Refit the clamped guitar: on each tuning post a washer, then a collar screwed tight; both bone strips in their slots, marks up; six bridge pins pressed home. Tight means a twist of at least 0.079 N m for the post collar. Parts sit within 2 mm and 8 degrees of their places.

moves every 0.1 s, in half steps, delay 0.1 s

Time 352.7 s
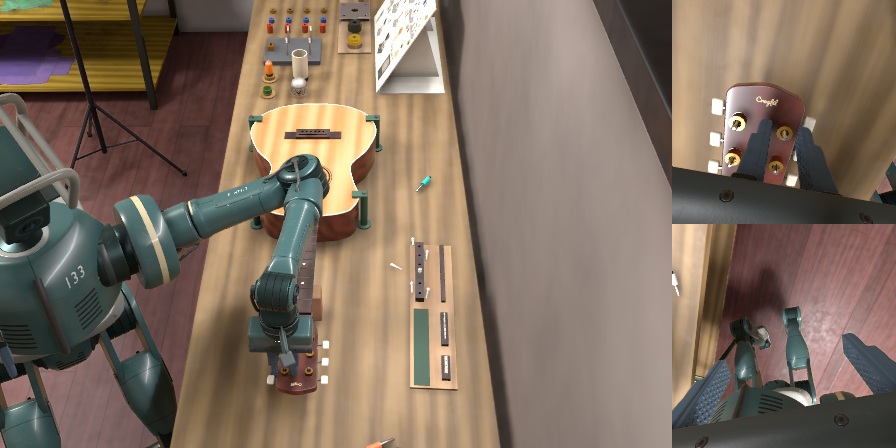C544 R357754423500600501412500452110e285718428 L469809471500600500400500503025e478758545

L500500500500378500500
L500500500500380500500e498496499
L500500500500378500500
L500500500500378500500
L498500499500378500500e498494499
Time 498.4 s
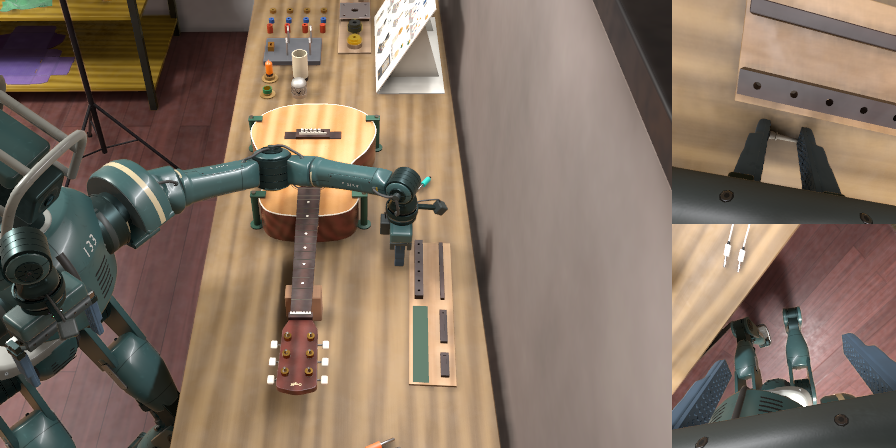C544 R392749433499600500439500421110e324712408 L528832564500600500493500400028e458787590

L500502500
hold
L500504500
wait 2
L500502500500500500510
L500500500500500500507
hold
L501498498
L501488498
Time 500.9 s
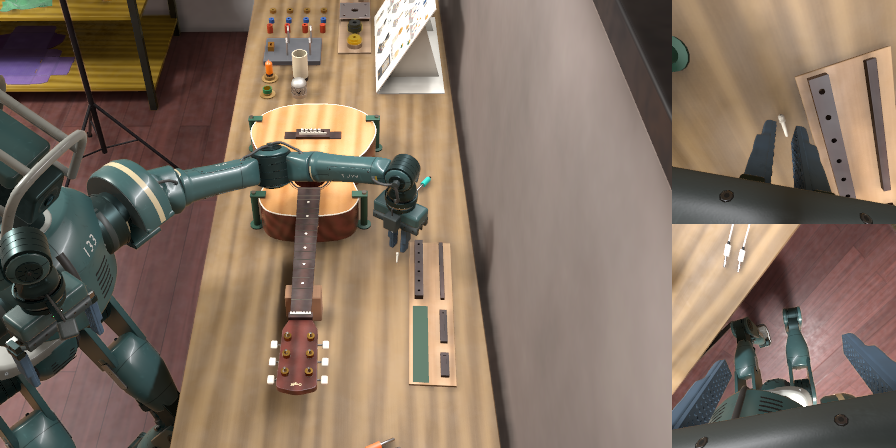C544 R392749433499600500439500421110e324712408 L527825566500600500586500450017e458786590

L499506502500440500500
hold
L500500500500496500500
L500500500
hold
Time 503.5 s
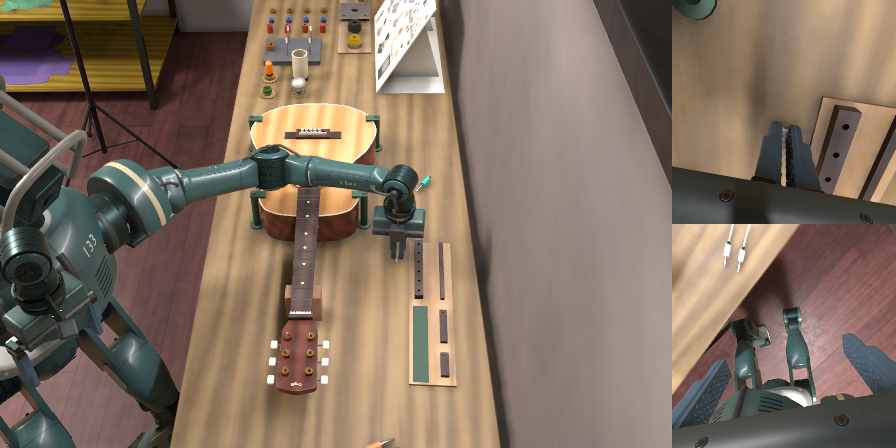C544 R392749433499600500439500421110e324712408 L527832566500600500599500486006e457788591

L502430501500510500500
L500408500500522500500
L501396498500538500500
L500396500502552501500
L497408508502556501500e511456490
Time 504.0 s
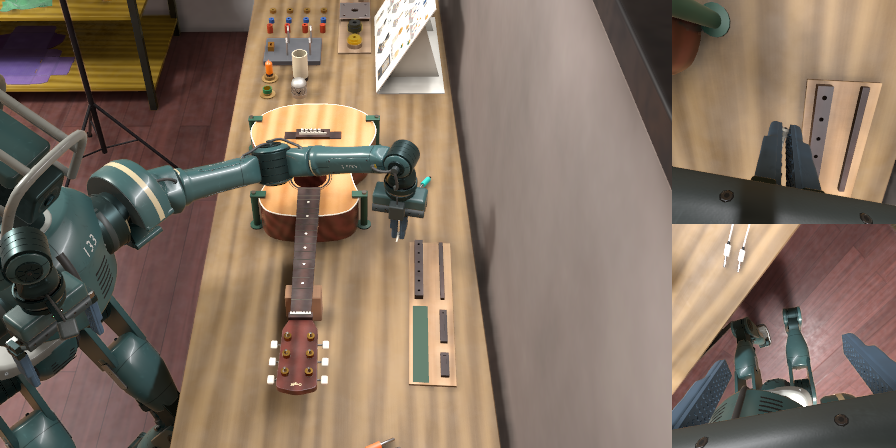C544 R392749433499600500439500421110e324712408 L527816566500600500597500475006e459783589

Re500502500 L492420516500554500500e499440509
Re500500500 L480442542500554500500e481448536
L464472570499556502500
L454496589499560502500
L453506594500560500500
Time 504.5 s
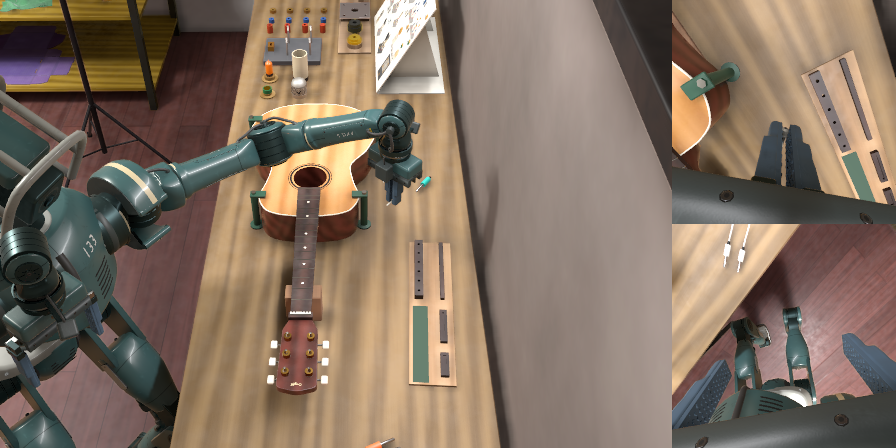C544 R392749433499600500439500421110e324712408 L522796575500600500569500428006e457772594

L453506594500562500500
L453508591501562503500
L457512584501558503500
L462518576500552500500
L471522555500540500500
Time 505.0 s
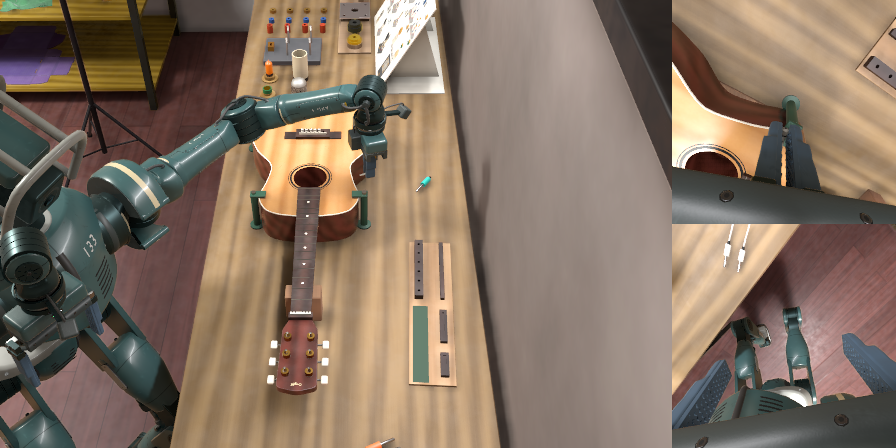C544 R392749433499600500439500421110e324712408 L510798599500600500521500402006e441769610

L483526530500528500500
L495520511500516500500
L501510503500506500500
hold
hold
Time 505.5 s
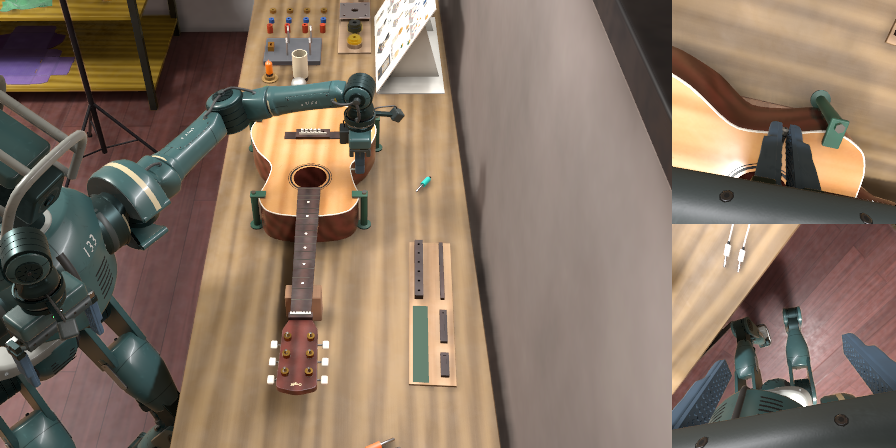C544 R392749433499600500439500421110e324712408 L506803607500600500498500400006e434767615

L500500500501500498507
L498504503500500486500
L496510509500500471500
L496510514498500463500
L499506516498502463500
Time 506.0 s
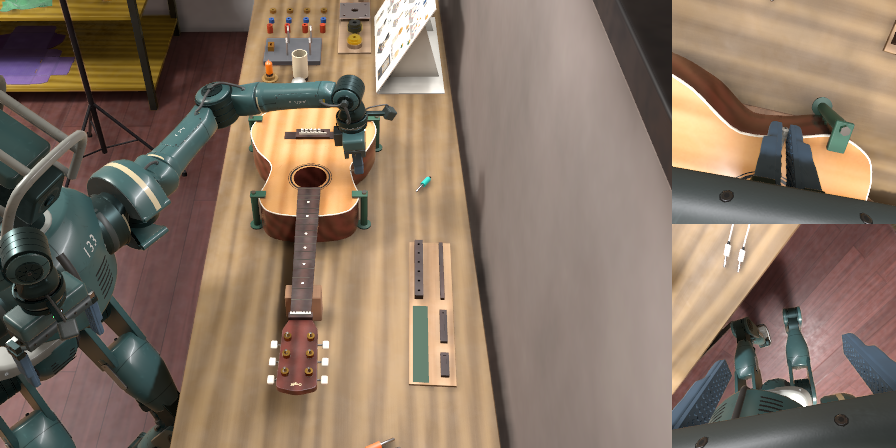C544 R392749433499600500439500421110e324712408 L506805608510599500499501400007e428765618

L502506518500502464500e430500523
L502506518500500464500e432506520
L502506518500500464500e431510517
L501504517498502463500e434512514
L500506514500502464500e436516511
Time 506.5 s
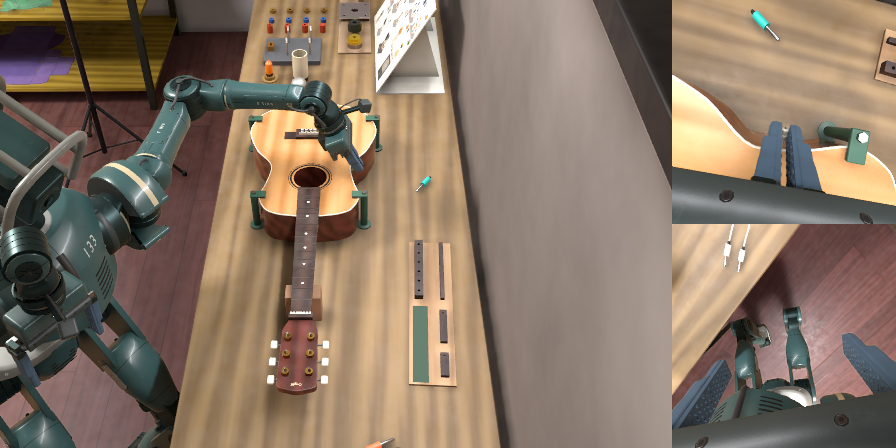C544 R392748434499600500439500421110e324712408 L506807612543590500499500400007e409765625

L501504513500500464500e442520508
L502504508500500464500
L502506508498500463500
L501506506498502463500
L501506506499502466500
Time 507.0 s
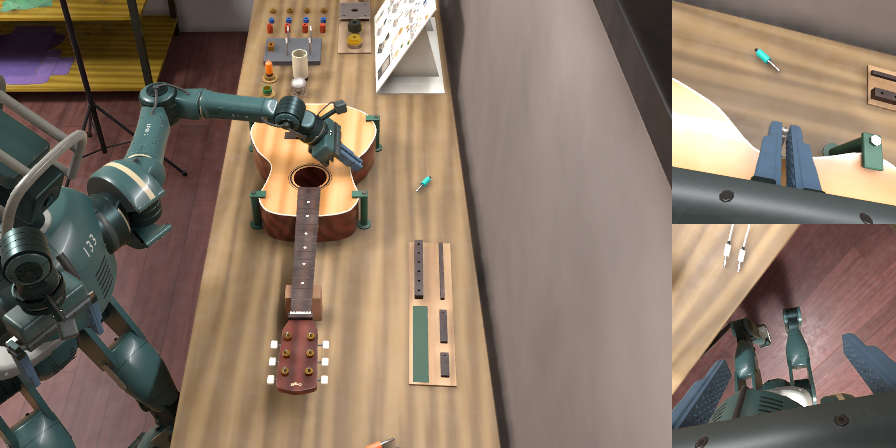C544 R392749433499600500439500421110e324712408 L506808616570571499499500400007e394770626

L499506502500500478500
L496506499
L490504501
L486502500
L486498500
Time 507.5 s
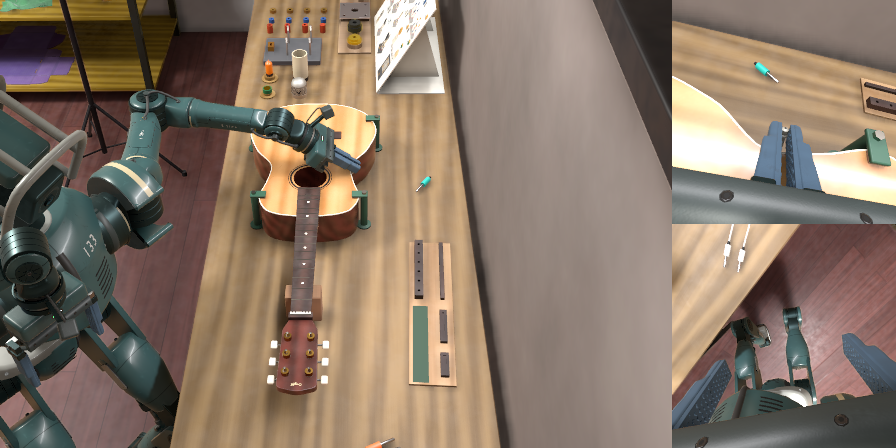C544 R392749433499600500439500421110e324712408 L505810616581559499499500400007e387774626

L486494500
L483494501
L480496501499500504500
L487500501501500517500
L492502502502500530500
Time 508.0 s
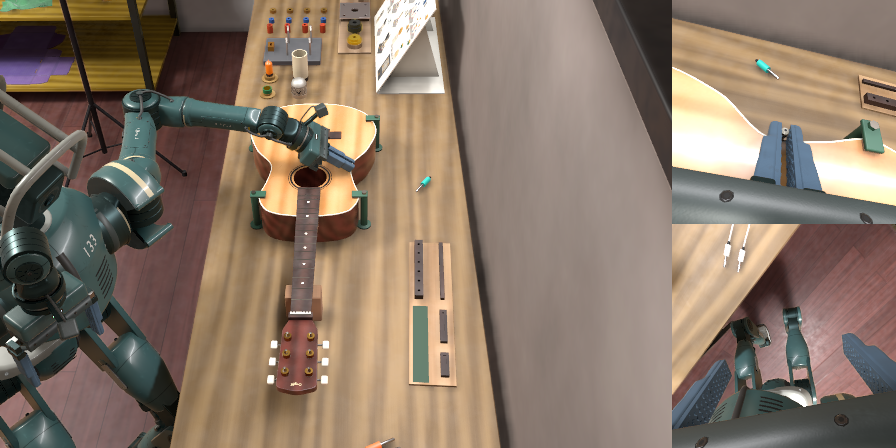C544 R392749433499600500439500421110e324712408 L502809616580560499498500400007e383774626

L494504501502500537500e546468503
L494504501501498539500
L494504501501498539500
L493502500501500539500
L493502500501500539500
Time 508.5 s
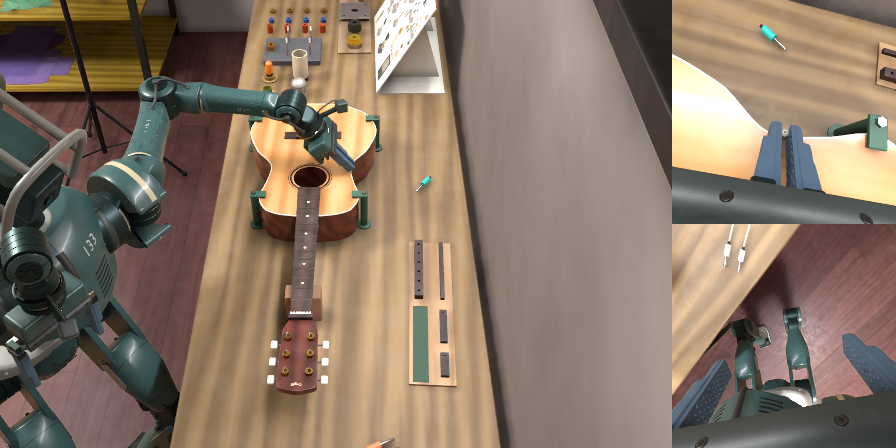C544 R392749433499600500439500421110e324712408 L501809616558582499498500400007e394766626

L493502500501498539500
L493502500500498540500
L494502501500500540500
L493504500501500539500
L493502500501500539500
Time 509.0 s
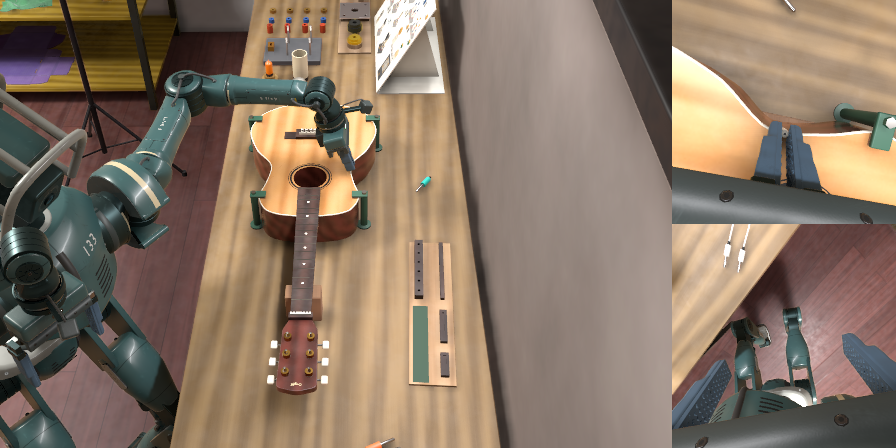C544 R392749433499600500439500421110e324712408 L501809616527596499498500400007e410761624

L493502500500498540500
L491502499501498539500
L491502499501500524500
L491502499
hold
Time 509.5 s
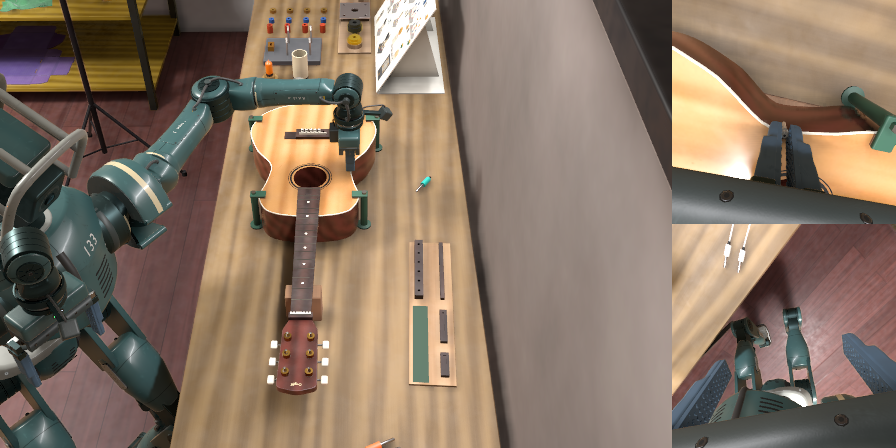C544 R392749433499600500439500421110e324712408 L501809616502600500498500400007e425761619

hold
L500500500e512512496
L507498500
L510498499
hold
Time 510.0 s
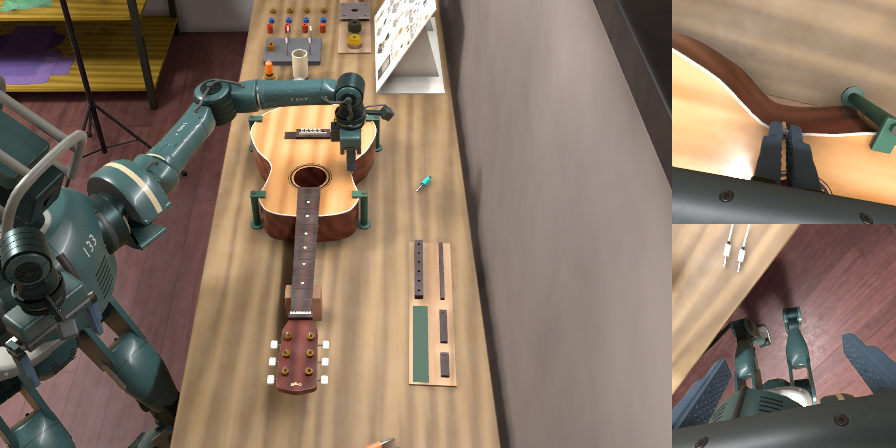C544 R392749433499600500439500421110e324712408 L502809616500600500498500400007e427763619

hold
hold
L500480500
L498462503
L490446520
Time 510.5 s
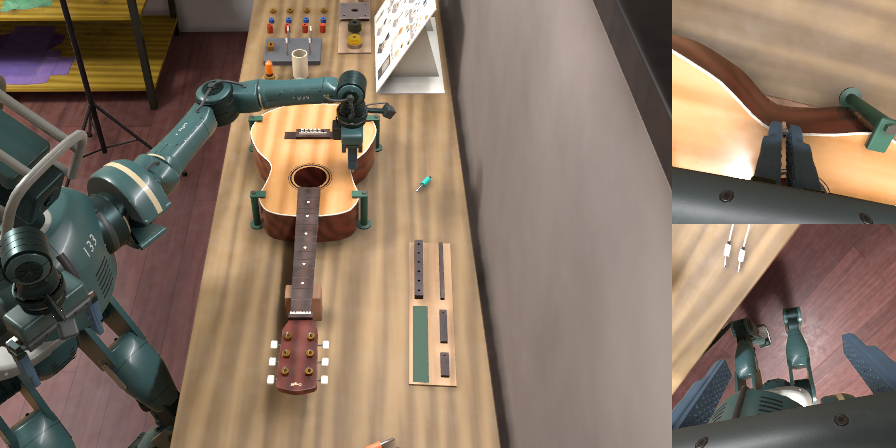C544 R392749434499600500439500421110e324712408 L502806616500600500498500400007e428763618

L479442539
L467460565
L457486580
L453498591501500503500e459478511
L453500591e466478509
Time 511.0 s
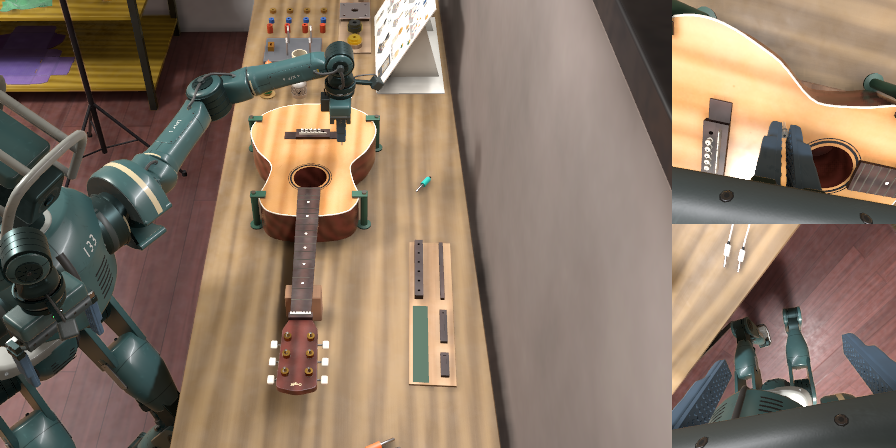C544 R392749433499600500439500421110e324712408 L496797629500600500498500400007e423761620

L458502582e472486506
L464506570e480496506
L474510550
L485512531
L494508513
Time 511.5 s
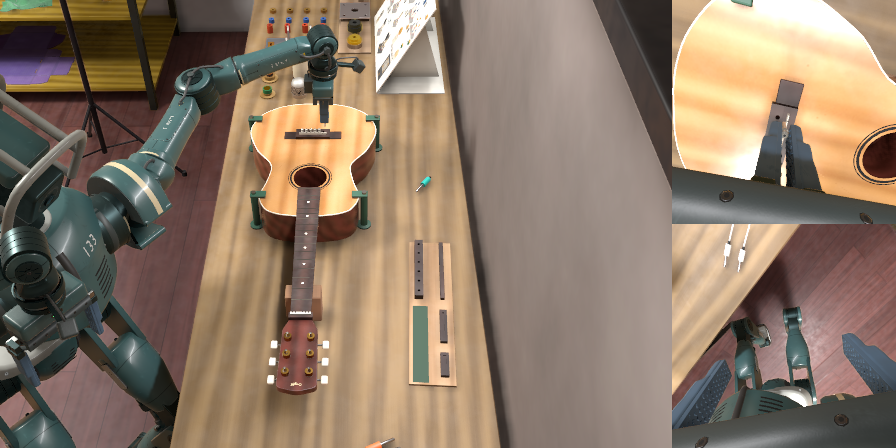C544 R392748434499600500439500421110e324712408 L485799649500600500498500400007e417758622

hold
hold
L500510500
L500520500
L500524500
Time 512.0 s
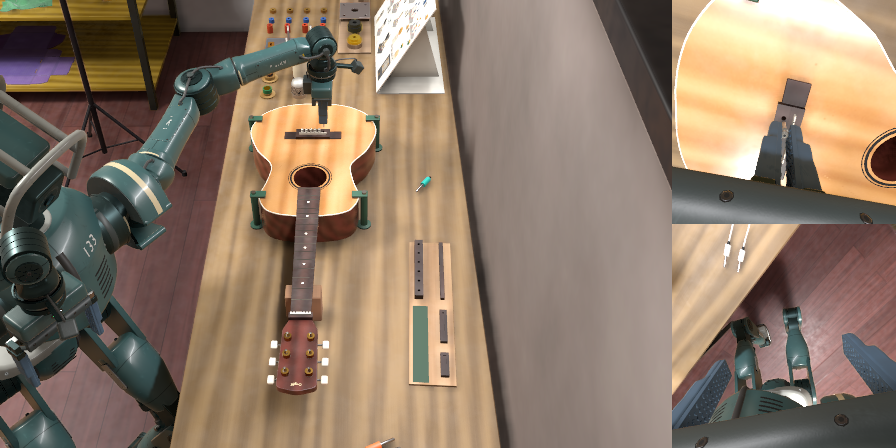C544 R392749433499600500439500421110e324712408 L484801650500600500498500400007e417758622

L498522499
L497520501
L497518501
hold
hold
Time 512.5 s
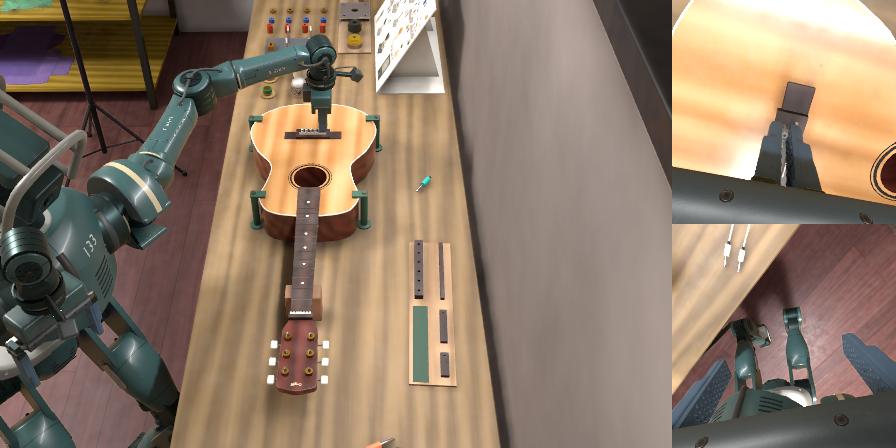C544 R392749433499600500439500421110e324712408 L484806650500600500498500400007e415759622

hold
L500500500500500500510
L500500500500500500507
hold
hold
L503494499
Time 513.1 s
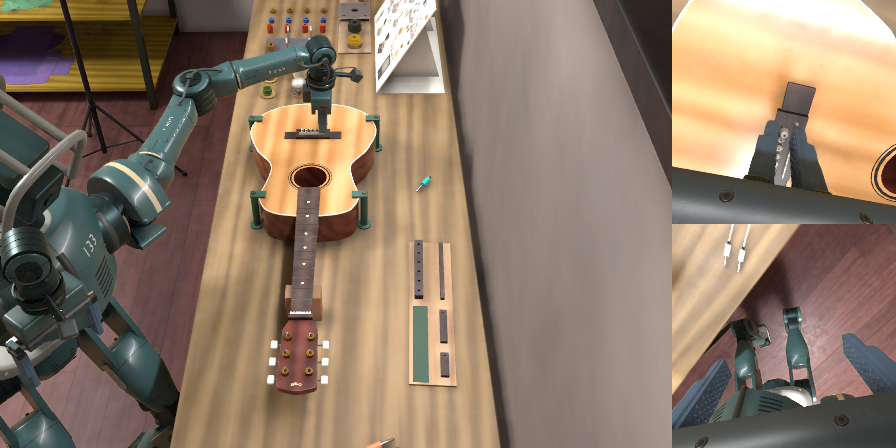C544 R392749433499600500439500421110e324712408 L484806650500600500498500400014e415759622

L508484498
L510482499
L506490499
hold
L500500500
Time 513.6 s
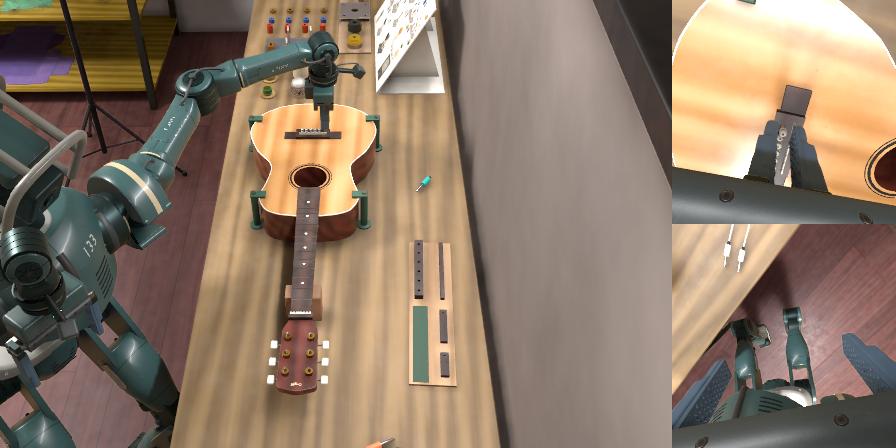C544 R392749433499600500439500421110e324712408 L486804650500600500498500400014e417759622

hold
L500500500500500500486
L500500500
hold
hold
L500504500
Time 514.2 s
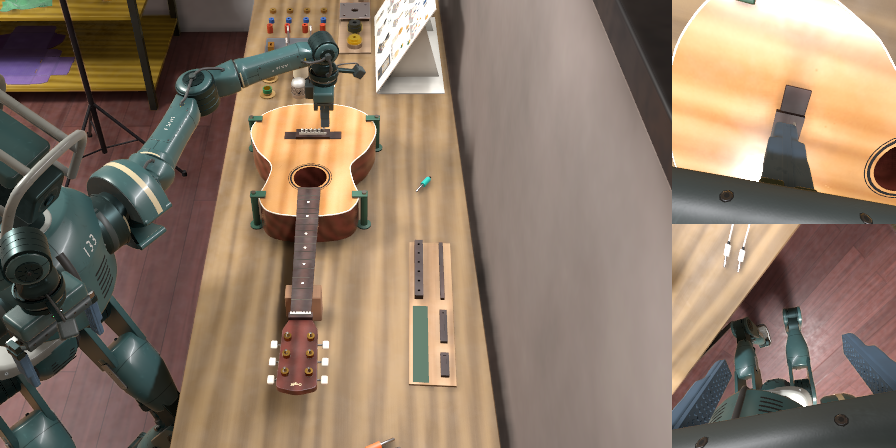C544 R392749433499600500439500421110e324712408 L486803650500600500498500400000e417759622

L499510502
L499516502
L500518500
L500518500
L502520501
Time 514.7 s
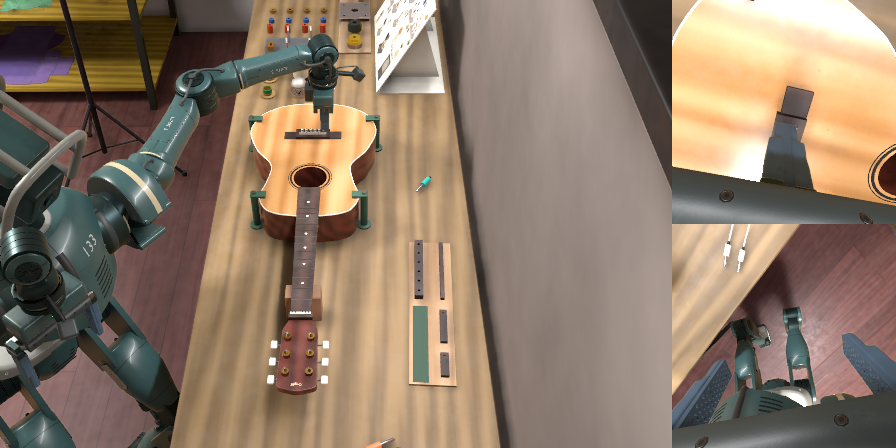C544 R392749433499600500439500421110e324712408 L485806650500600500498500400000e417759622

L502514501
L502502501
L500496500
hold
hold
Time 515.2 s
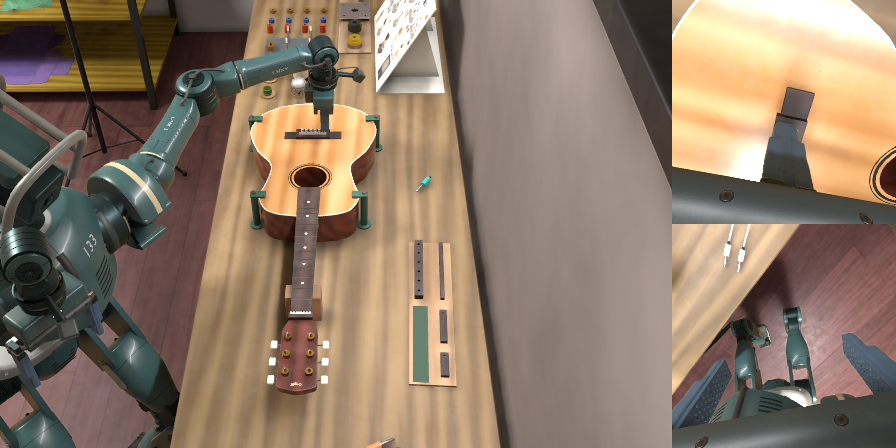C544 R392749433499600500439500421110e324712408 L485806650500600500498500400000e417759622

L500498500
hold
L500490500500500500540
L499472497500500500540e501500498
L494450491500500500540
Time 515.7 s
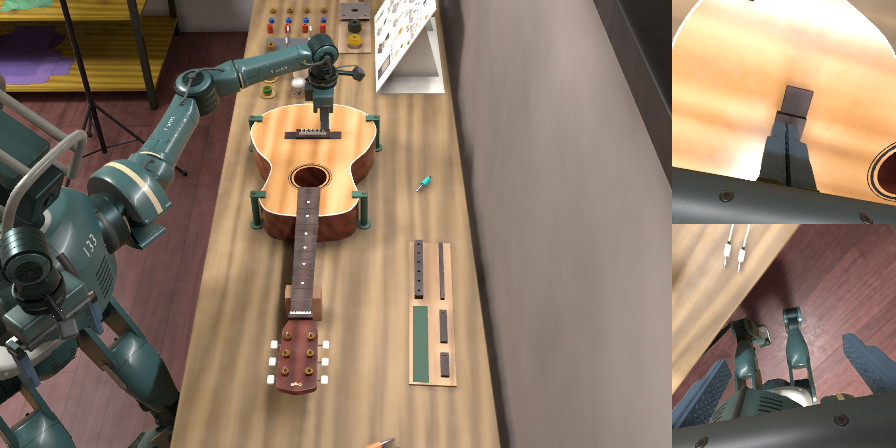C544 R392749433499600500439500421110e324712408 L485804650500600500498500400006e417759622

L483428479500500500540
L473422473500500500540e469448496
L468432465500500500532e461436494
L470450466e462442492
L479466474e471460493
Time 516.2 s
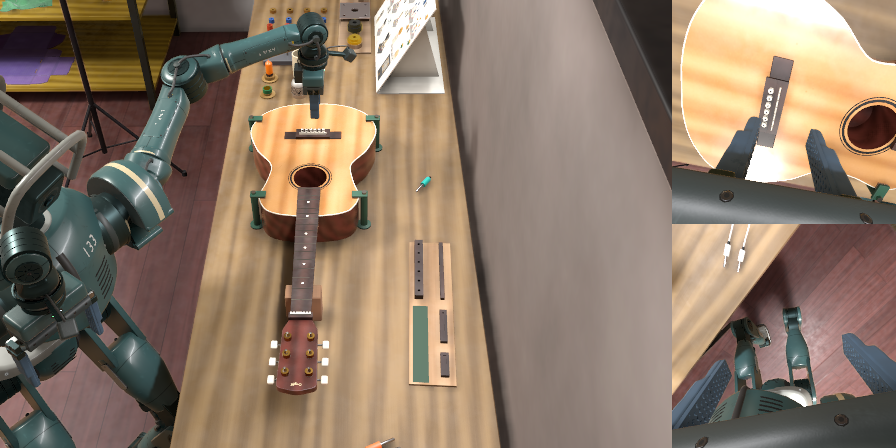C544 R392749433499600500439500421110e324712408 L479787643500600501498501400051e411750621

L488482485
hold
hold
L500500500
hold
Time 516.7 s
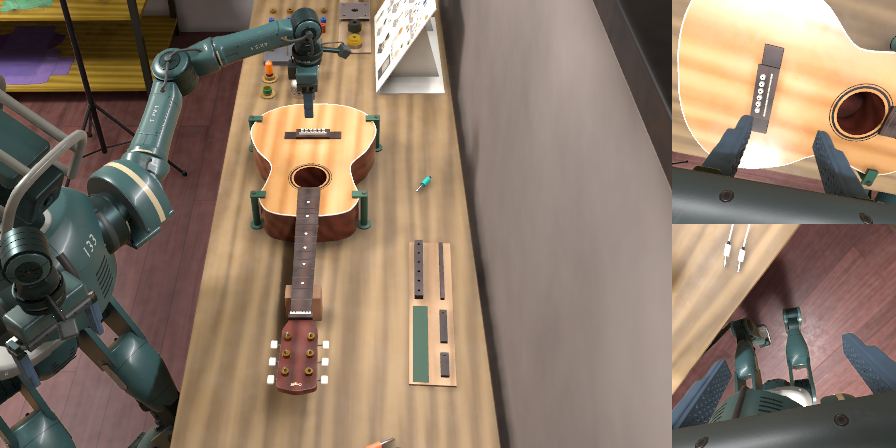C544 R392749433499600500439500421110e324712408 L477783641500600500498500400060e407744620

hold
hold
hold
hold
hold
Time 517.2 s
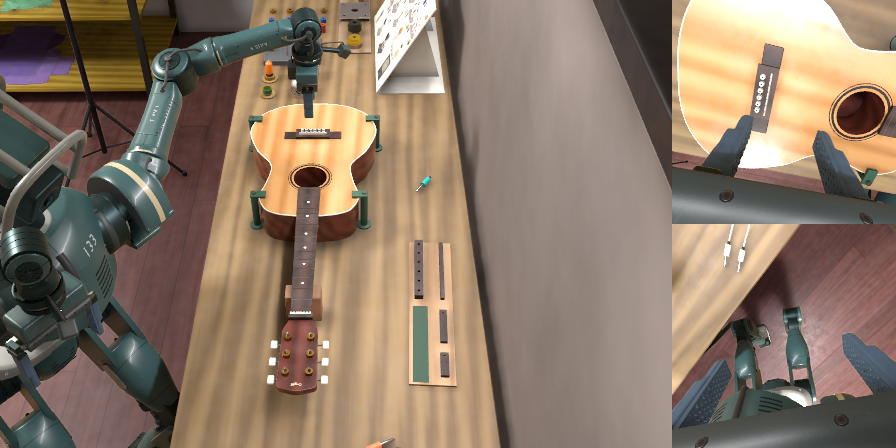C544 R392749433499600500439500421110e324712408 L477783641500600500498500400060e407744620

done
